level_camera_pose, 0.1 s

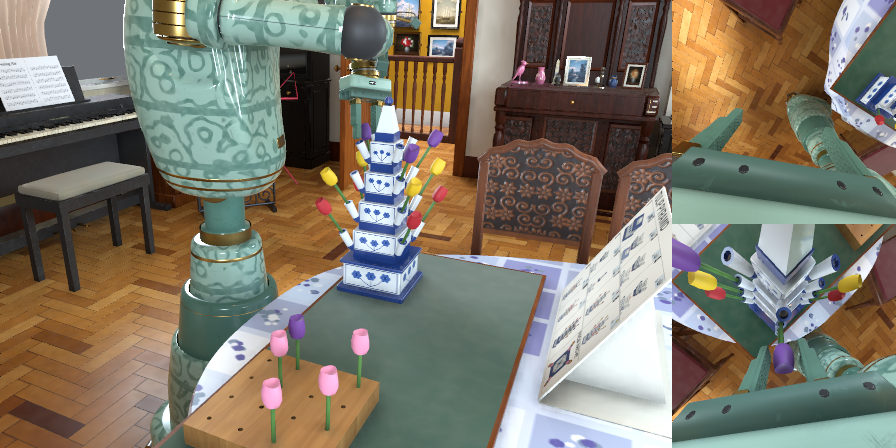R 68 241 1233, 2 95 -31, -83 -16 -53, 39. L 126 146 1588, 0 100 0, -15 0 -99, 110. Base. Camera 568, 0 34 94, 100 -1 0
R517560558502595469417484447039 L532537647500600500485500401110 B500500500

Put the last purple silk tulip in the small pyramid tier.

R517560559
